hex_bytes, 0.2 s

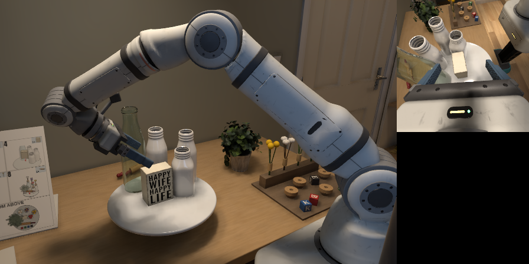R -149 348 734, 69 65 31, 41 0 -91, 110. Base. Camera 591, 0 37 93, 100 0 0

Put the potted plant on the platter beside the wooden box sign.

8C78257EB78677A857000800800800
